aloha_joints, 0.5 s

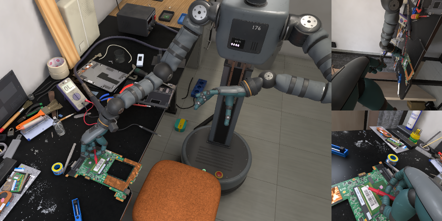R joints 31 22 14 59 0 -53 45, 566 -443 19, 29 15 -95, 53 -85 3, 0, tips 18 36 106, 19 54 108, 6 45 62, -10 43 56, -22 42 51. L joints 71 43 -96 137 6 -42 21, 370 -54 197, 70 -26 -67, 9 96 -28, 96, tips 12 14 122, 21 -106 124, 4 -106 126, -13 -107 122, -38 -123 85. Torso joints 711. Camera 1020 -11 907, -64 -21 -74, -32 95 1
[1.232, 0.752, -1.684, 2.398, 0.098, -0.724, 0.361, 1.00, 0.012, 0.014, 0.122, 0.021, -0.106, 0.124, 0.004, -0.106, 0.126, -0.013, -0.107, 0.122, -0.038, -0.123, 0.085, 0.534, 0.379, 0.240, 1.029, -0.002, -0.920, 0.782, 0.00, 0.018, 0.036, 0.106, 0.019, 0.054, 0.108, 0.006, 0.045, 0.062, -0.010, 0.043, 0.056, -0.022, 0.042, 0.051, 0.711]

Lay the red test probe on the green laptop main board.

[1.233, 0.752, -1.684, 2.398, 0.098, -0.724, 0.361, 1.00, 0.012, 0.014, 0.122, 0.021, -0.106, 0.124, 0.004, -0.106, 0.126, -0.013, -0.107, 0.122, -0.038, -0.123, 0.084, 0.535, 0.377, 0.240, 0.998, -0.004, -0.887, 0.783, 0.00, 0.019, 0.040, 0.105, 0.020, 0.050, 0.106, 0.007, 0.045, 0.063, -0.010, 0.043, 0.056, -0.022, 0.041, 0.052, 0.711]
